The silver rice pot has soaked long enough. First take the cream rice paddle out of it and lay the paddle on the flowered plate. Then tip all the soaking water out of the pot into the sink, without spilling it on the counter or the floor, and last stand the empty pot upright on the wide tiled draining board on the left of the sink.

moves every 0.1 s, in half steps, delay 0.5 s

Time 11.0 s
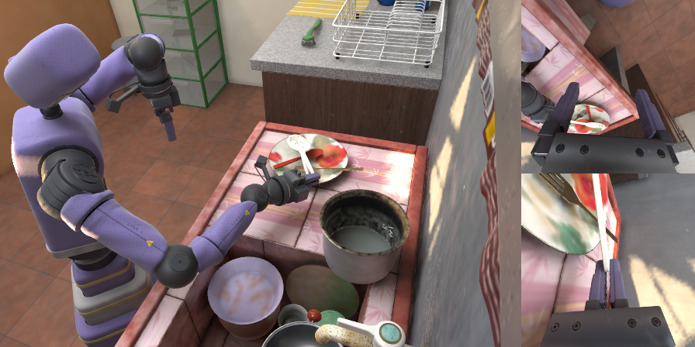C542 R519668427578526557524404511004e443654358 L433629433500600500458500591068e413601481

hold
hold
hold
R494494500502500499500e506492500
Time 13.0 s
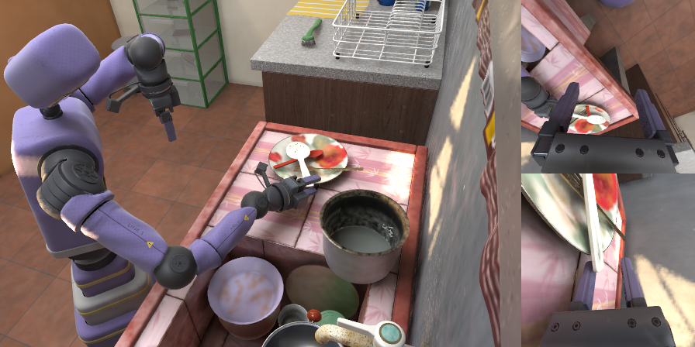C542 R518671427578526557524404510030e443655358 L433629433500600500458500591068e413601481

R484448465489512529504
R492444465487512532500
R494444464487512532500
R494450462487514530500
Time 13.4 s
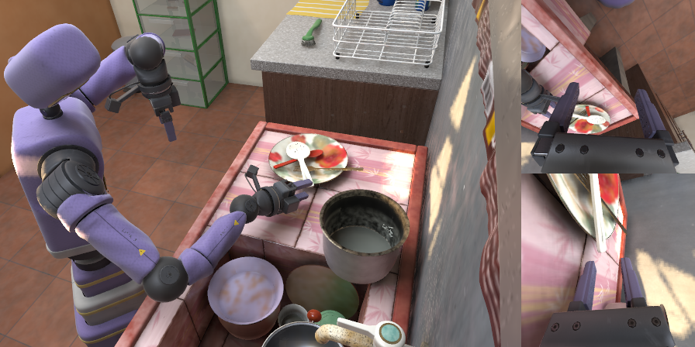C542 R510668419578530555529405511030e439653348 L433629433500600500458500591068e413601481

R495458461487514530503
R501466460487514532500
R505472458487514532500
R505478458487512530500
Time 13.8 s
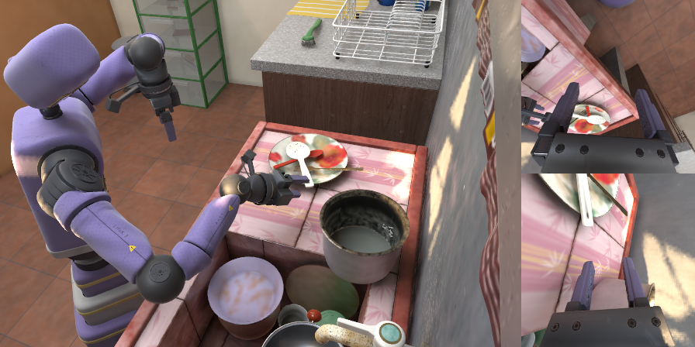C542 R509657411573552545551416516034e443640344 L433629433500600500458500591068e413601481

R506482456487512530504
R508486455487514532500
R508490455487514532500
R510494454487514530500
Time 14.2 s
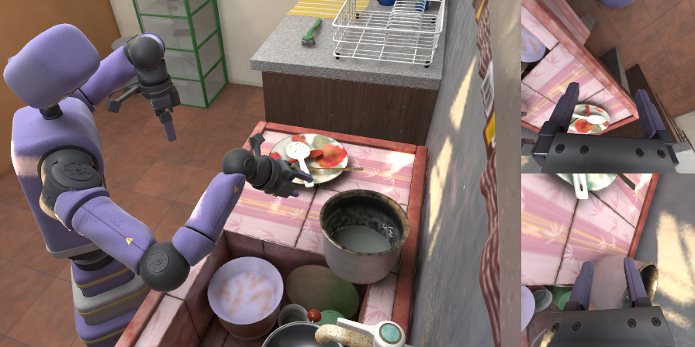C542 R509649402562572531571432517037e446634346 L433629433500600500458500591068e413601481

R511494452487514530503
R509494453487514530500
R508494455486514528500
R506496462489512523500
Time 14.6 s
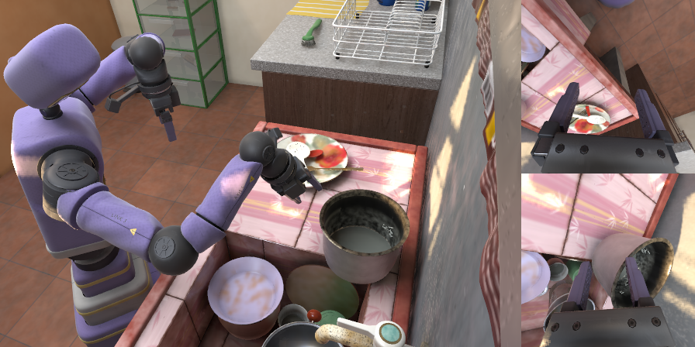C542 R511646392545587519587452515041e450629351 L433629433500600500458500591068e413601481

R504496469489510518500
R503496478492508513500
R499498485494504508503
R496498493497502503500
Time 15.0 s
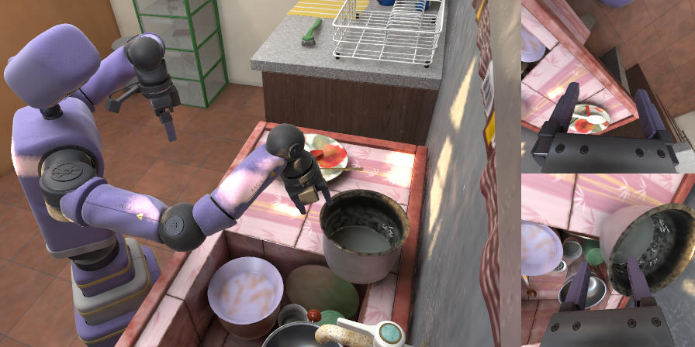C542 R514645382525597507596475509044e455622359 L433629433500600500458500591068e412601481

hold
hold
hold
hold
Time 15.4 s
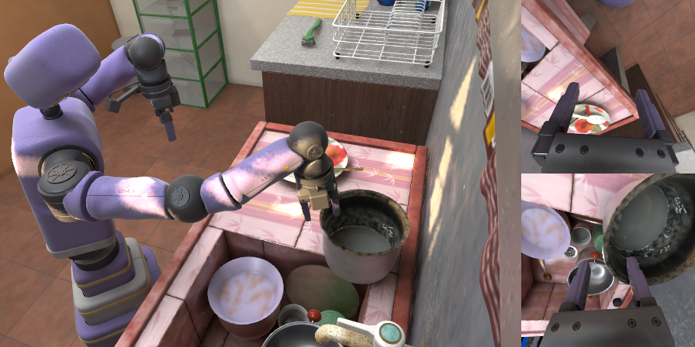C542 R516645377513599501599487505044e456616368 L433629433500600500458500591068e412601481

R492500501
hold
hold
hold
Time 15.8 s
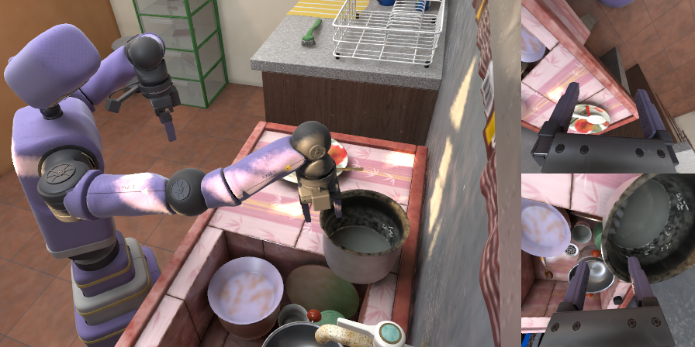C542 R516644376513599501599487505047e456615368 L433629433500600500458500591068e413601481

hold
R494516500
R498534501500500500493
R500550500
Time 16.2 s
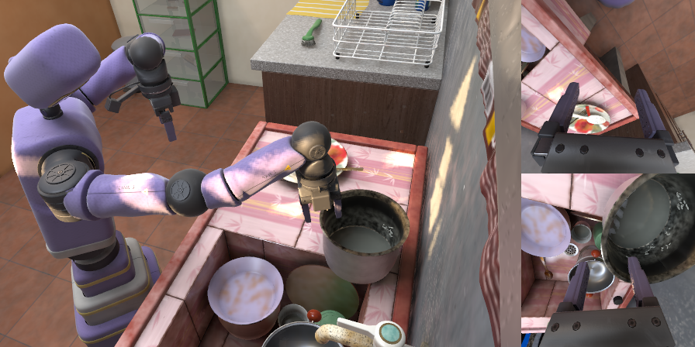C542 R516644376513599501599487505047e456615368 L433629433500600500458500591068e413601481

R501560502499500498486
R501558502
R498548501500500500497
R496536501
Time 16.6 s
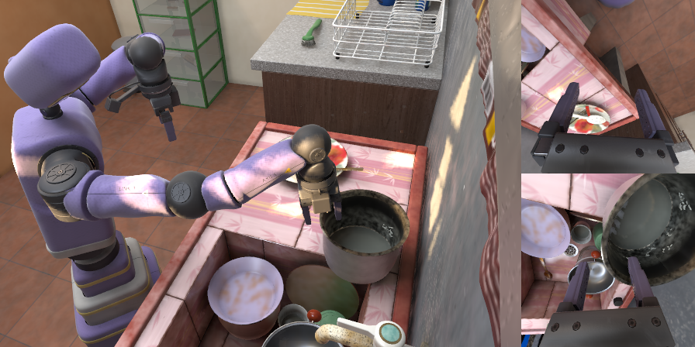C542 R517648376513599501599487505047e457617368 L433629433500600500458500591068e413601481

R496524501
R494510500
R492500501
hold
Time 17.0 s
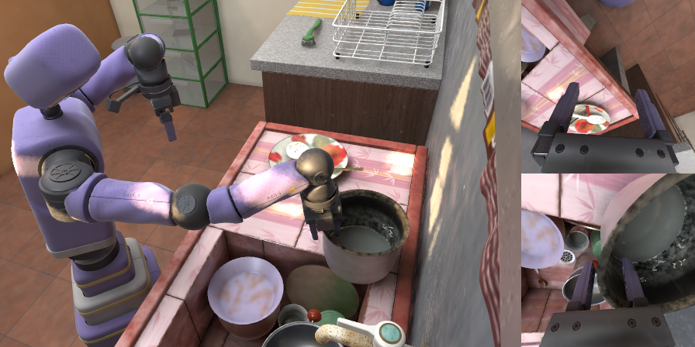C542 R518661376513599500599487505030e457624367 L433629433500600500458500591068e412601481

R492498501500500500470
hold
hold
hold
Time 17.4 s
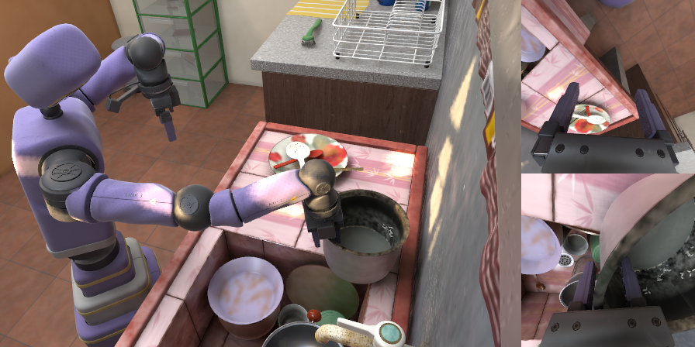C542 R519664376513599500599487505030e457625368 L433629433500600500458500591068e412601481

hold
hold
R491492503
R484480503
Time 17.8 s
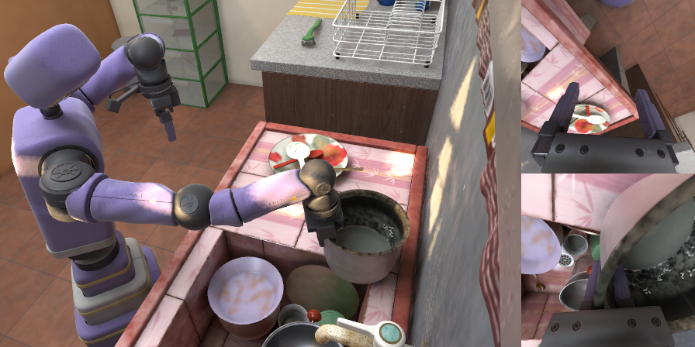C542 R519665376513599500599487505003e457625369 L433629433500600500458500591068e412601481

R477466501500500500500
R470458499499500504500
R468456500500500506500
R471460501500500506500
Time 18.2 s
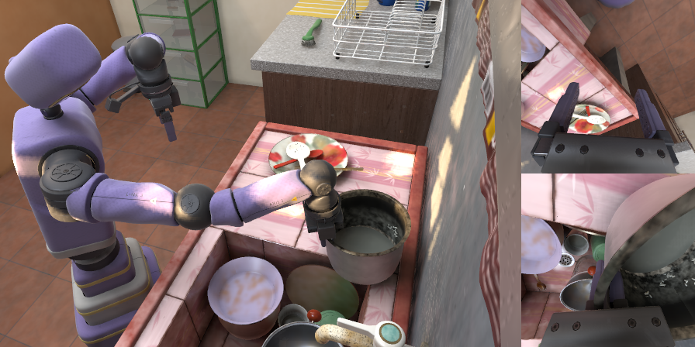C542 R519665376512599500599488505003e457625369 L433629433500600500458500591068e412601481

R475470502499500504500
R484484501501500502500
hold
hold
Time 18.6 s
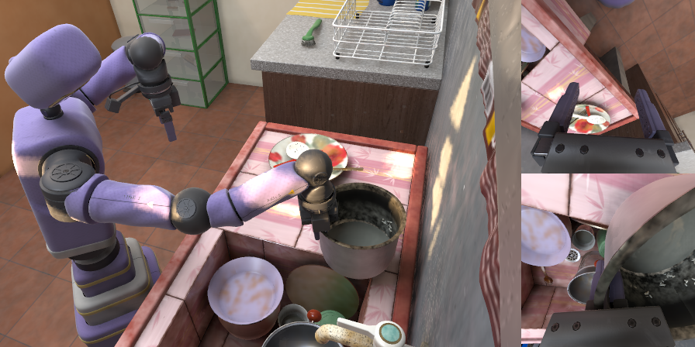C542 R514657376507600500600493505003e456623365 L433629433500600500458500591068e412601481

hold
hold
R494494502501500496500
R487496500503502495500e497502486
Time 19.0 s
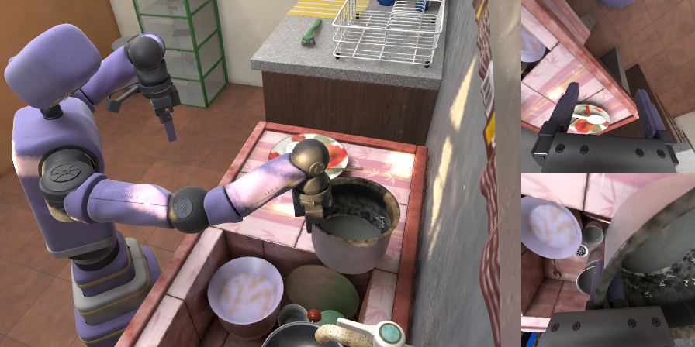C542 R511654376503600500600497505003e456622365 L433629433500600500458500591068e412601481

R472496497505506496500e493512467
R455494492509510497500e483522449
R442492490514514497500e471520434
R428492488518516498500e459512421
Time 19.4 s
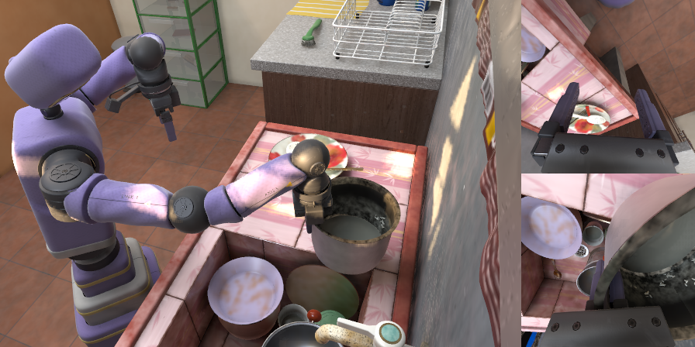C542 R511654376504600500600496505003e456622364 L433629433500600500458500591068e412601481

R415492485520518497500e446510415
R408490483520522497500e433494413
R406490483520522497500
R406492483523522499500
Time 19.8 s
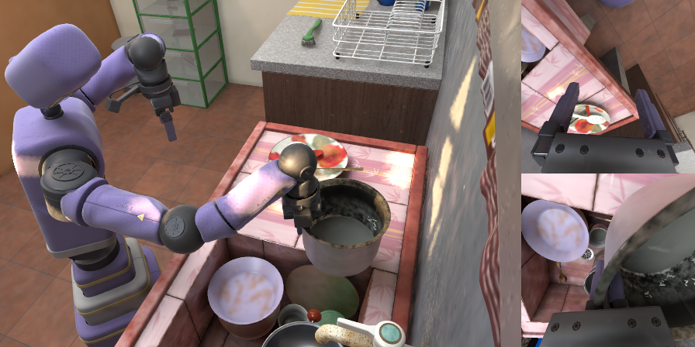C542 R503653375505600507600495498003e451626352 L433629433500600500458500591068e412601481

R403490482523522499500
R405490481525522498500
R409492480527520497500e381434473
R418492477526518495500e385460486
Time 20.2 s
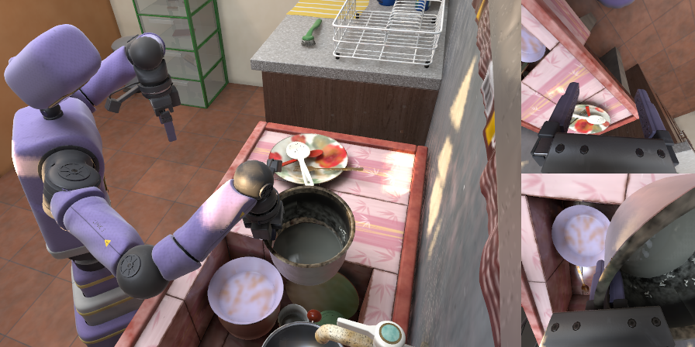C542 R485653372508597522598496482003e436624332 L433629433500600500458500591068e412601481

R431494477528516495500e397484495 L498500501
R446498478528514495500e418504500
R464500481527510493500
R477502482527504491500
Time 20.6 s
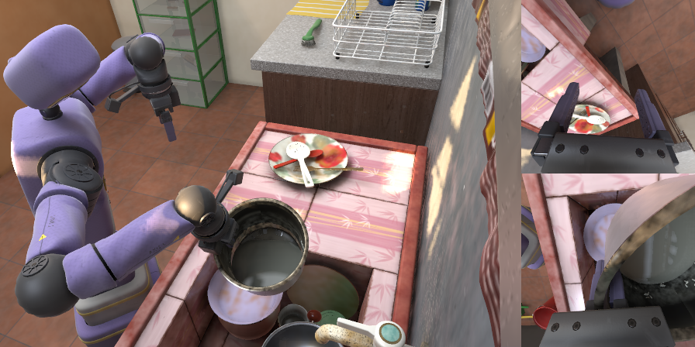C542 R467652368512592537595500469003e416611322 L433629433500600500458500591068e412601481

R487502481527502491500
R492502482523502492500
R493500485520500491500
R494500487520500491500
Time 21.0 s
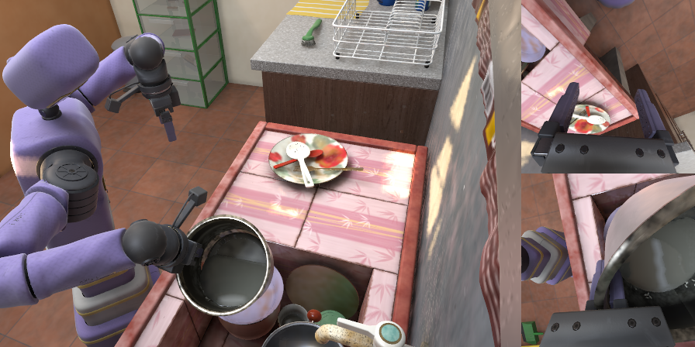C542 R453652363520580557591507459003e390608321 L433629433500600500458500591068e413602481

R496500489518500492500
R494498489517500494500
R494496489516500492500
R495496491515500493500
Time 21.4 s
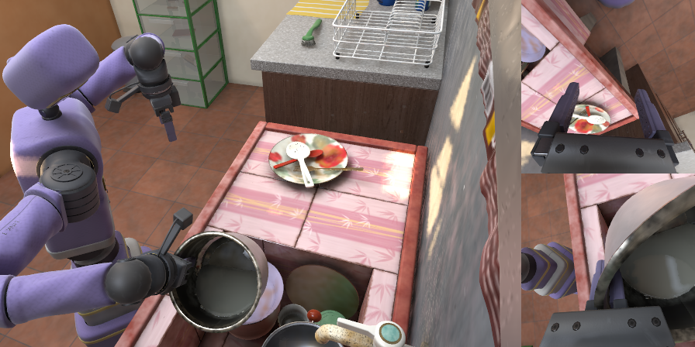C542 R451653360524566571591510460003e384614321 L433629433500600500458500591068e413602481

R495498491515502493500
R495496491515500493500
R496494493515500493500
R496496493513500494500
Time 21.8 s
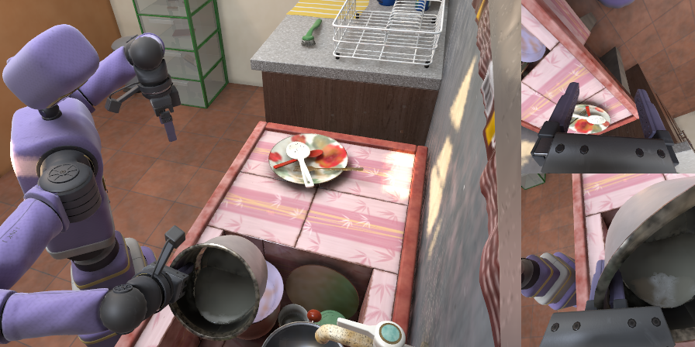C542 R451654358526556579592512462003e383618321 L433629433500600500458500591068e412602481

R496496493513500494500
R496494493513500496500
R496494493513500494500
R496494493513500494500
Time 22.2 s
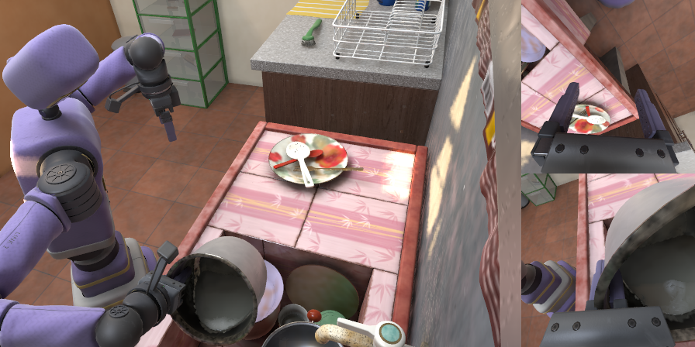C542 R450653355528544586592513463003e381623321 L433629433500600500458500591068e412602481

R496492493513500494500
R495492491515500493500
R495492491515500493500e505528503
R494492489515500495500e504536505
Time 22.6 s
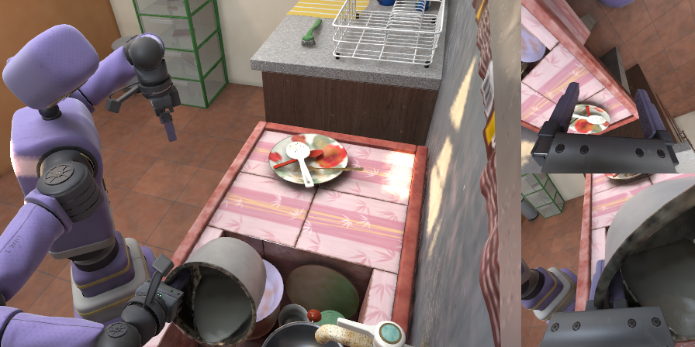C542 R450653354529534590592515464003e381626321 L433629433500600500458500591068e412602481

R492490490517500494500e504532505
R494488487518500492500
R493488485520500491500
R492486484523500492500
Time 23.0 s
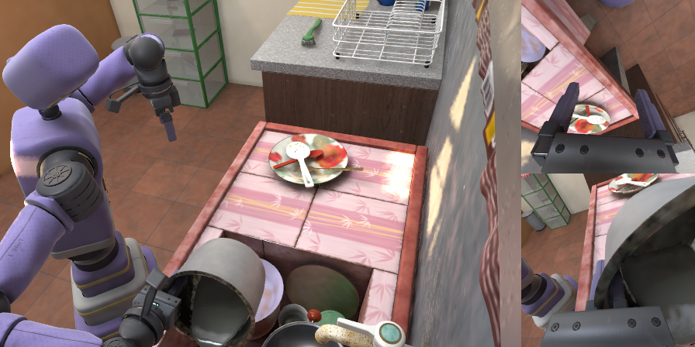C542 R449652352530524592593515466003e381628321 L433629433500600500458500591068e412602481

R492486482525500492500e511540509
R492484477527500491500e513554514
R492482475528500490500e517554518
R490482478527500491500e517550520
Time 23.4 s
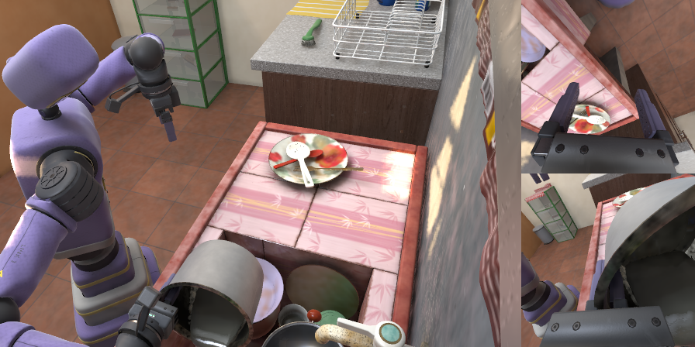C542 R448650348530508595594516469003e381636323 L433629433500600500458500591068e412602481

R491484480525500492500e519546519
R492486484521500493500e518536515
R494490489513500496500e514524510
R496494495508500497500e511514507
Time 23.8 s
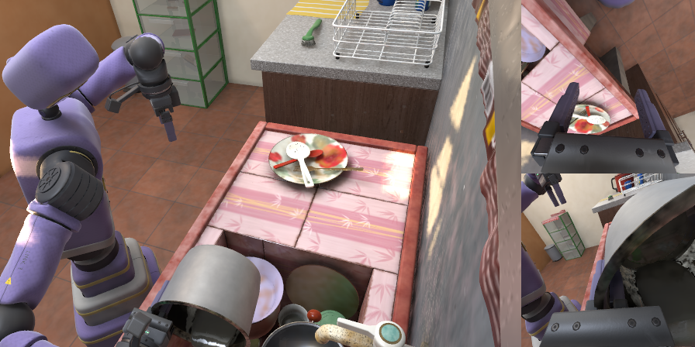C542 R447647343530487594594517472003e383645325 L433629433500600500458500591068e412602481

hold
R496496501
hold
hold
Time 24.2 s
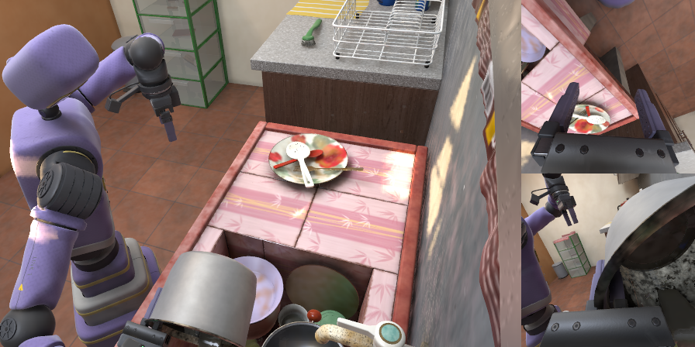C542 R446645339530472591595517475003e386653329 L433629433500600500458500591068e413602481

hold
hold
hold
hold
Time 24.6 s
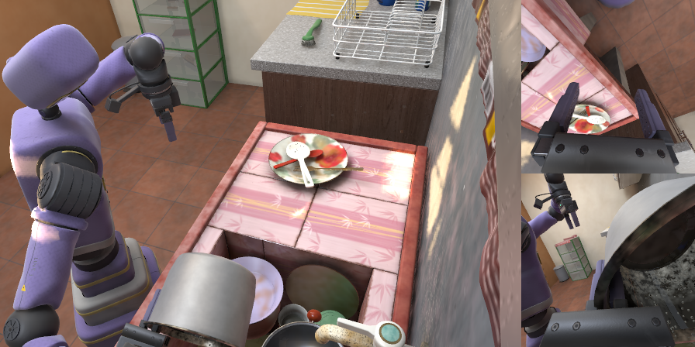C542 R446645339529470591595518475003e386654329 L433629433500600500458500591068e413602481

hold
hold
hold
hold
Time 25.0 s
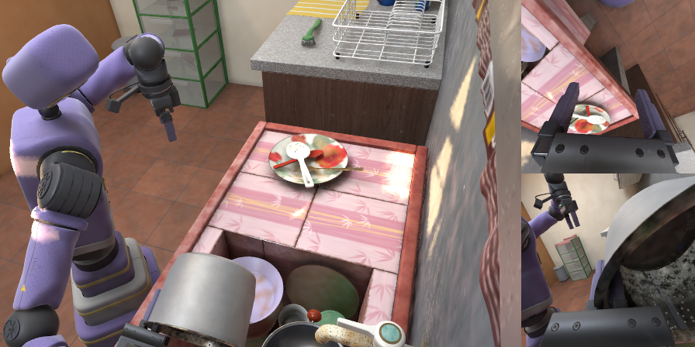C542 R446645339529470591595518475003e386654329 L433629433500600500458500591068e413602481

hold
hold
hold
hold
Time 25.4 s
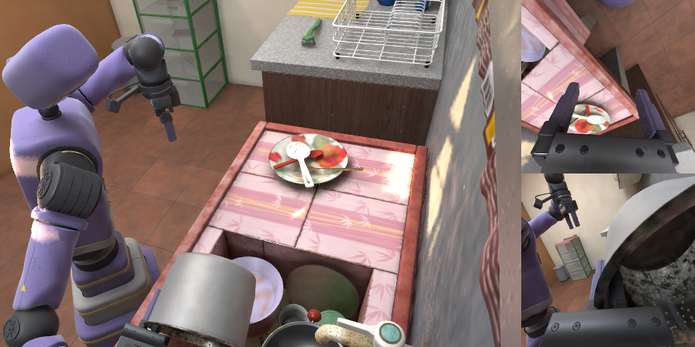C542 R446645339529470591595518475003e386654329 L433629433500600500458500591068e413602481

hold
hold
hold
hold
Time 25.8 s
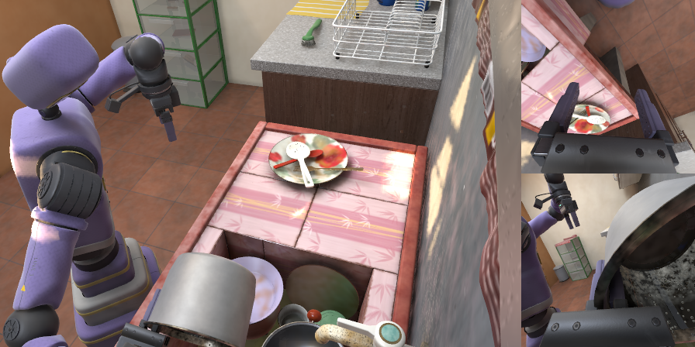C542 R446645339529470591595518475003e386654329 L433629433500600500458500591068e413602481

hold
hold
hold
hold
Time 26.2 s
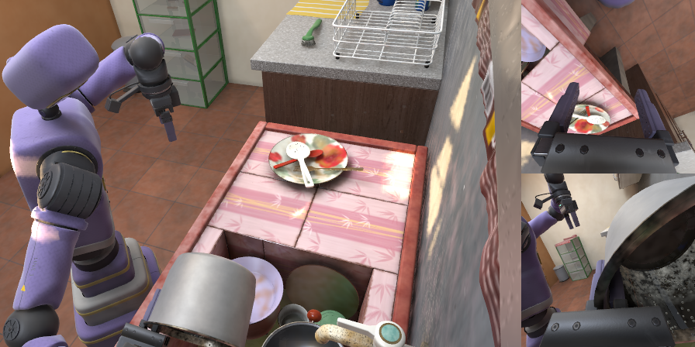C542 R446645339529470591595518475003e386654329 L433629433500600500458500591068e413602481

hold
hold
R500500506494500500500
R503502514486500503500
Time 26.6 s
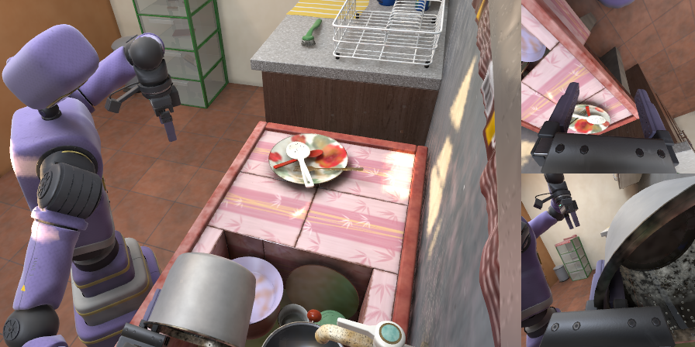C542 R446645339529470591595518475003e386654329 L433629433500600500458500591068e413602481

R504506524477500506500
R503508528470500506500
R504508530467500507500
R504506530465500508500
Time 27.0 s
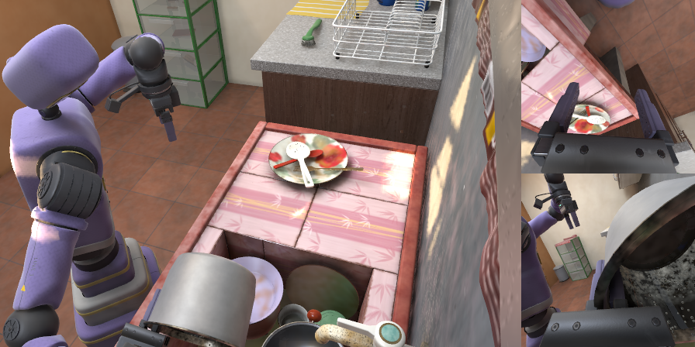C542 R446645339530472591595518475003e386653329 L433629433500600500458500591068e413602481

R505506528465500508500
R505504526465502508500
R504504524465502508500
R504504524465500508500e502474489
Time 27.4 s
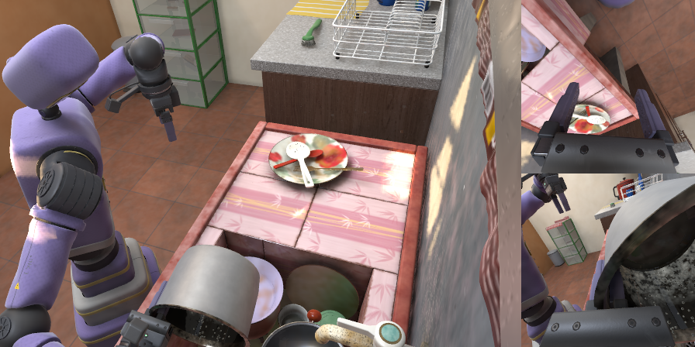C542 R447647345530494595594517471003e383649327 L433629433500600500458500591068e413602481

R507502527465498508500e511474488
R512502528464498506500e516470486
R517502530464496506500e530468483
R524500534463496504500
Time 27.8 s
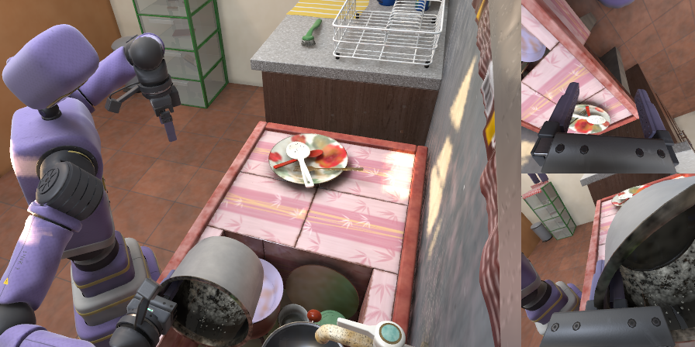C542 R449649351530523592593516466003e381643325 L433629433500600500458500591068e413602481

R532498540465494503500
R539498542466490501500
R548496543466488501500
R554496547464488500500
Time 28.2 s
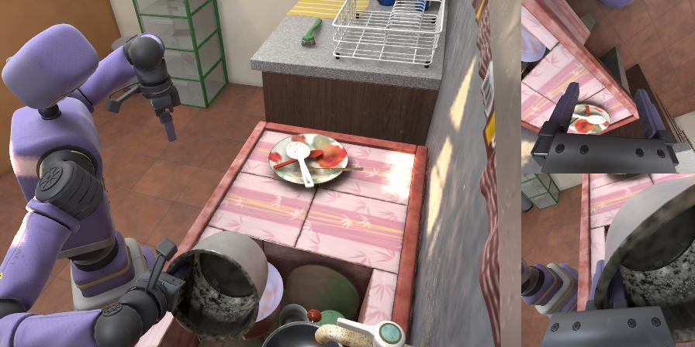C542 R452650357526550583592512464003e384636322 L433629433500600500458500591068e413602481

R560496552466486499500
R562494553468484498500
R564494552468486498500
R564494552466486499500
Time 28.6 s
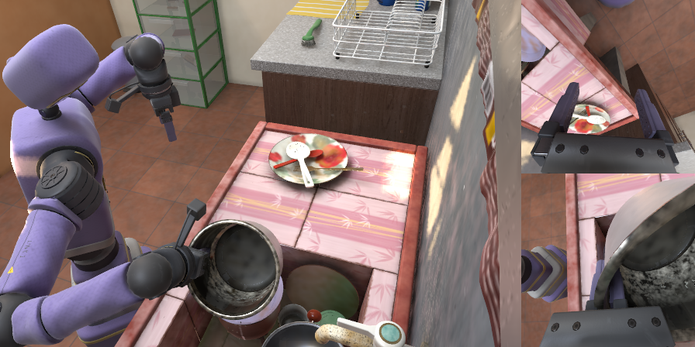C542 R461650366519571567595505468003e399627319 L433629433500600500458500591068e413602481

R567496553466484499500
R569500555468484498500e600474584 Le501500497
R570502557468486498500
R571500554467486496500
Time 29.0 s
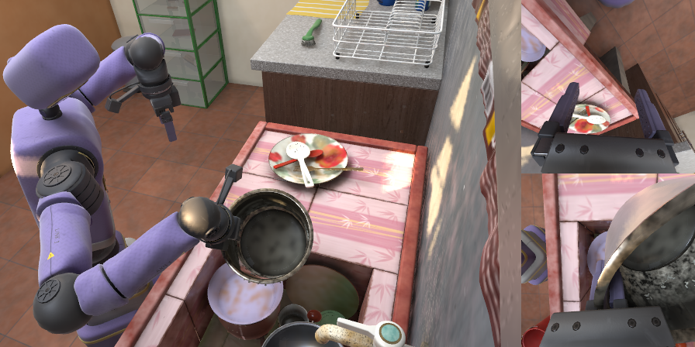C542 R476650377512587548598499478003e423621324 L433629433500600500458500591068e412601481

R569506555470486498500
R569510553470486499500
R560520545472488499500
R546530537478490497500
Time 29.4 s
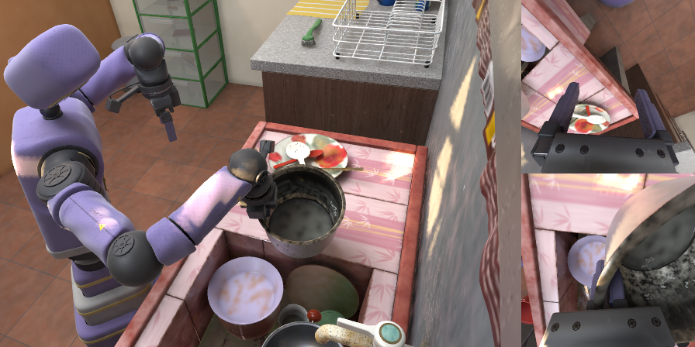C542 R491651389506596526599496491003e445616342 L433629433500600500458500591068e412601481

R524538521486496496500
R506540504
R497532497499500498500
R494522496
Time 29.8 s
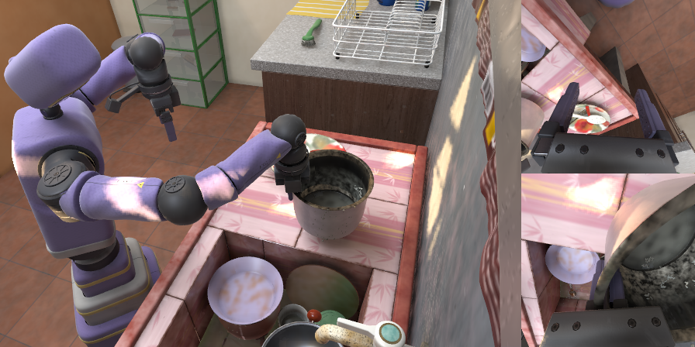C542 R507654401504600504600496502003e456613369 L433629433500600500458500591068e412601481

R493510498
hold
hold
hold
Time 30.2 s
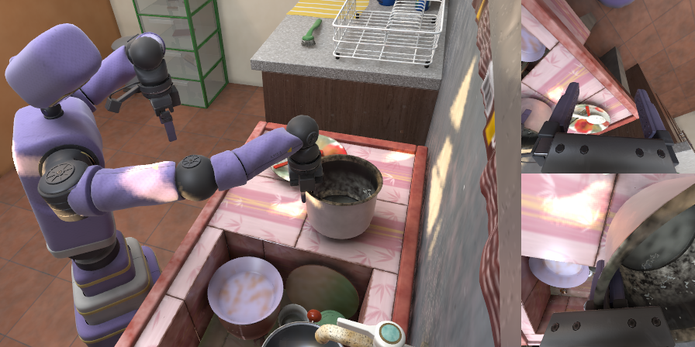C542 R511663404505600498600495505003e458617378 L433629433500600500458500591068e412601481

R494498500499500498500
hold
hold
hold
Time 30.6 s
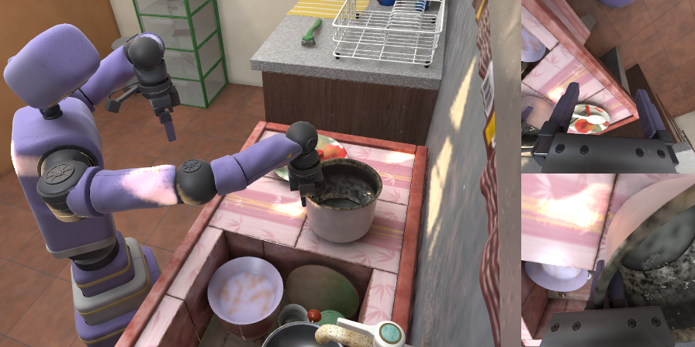C542 R511664404506600499600494504003e458618377 L433629433500600500458500591068e412601481

hold
hold
hold
hold
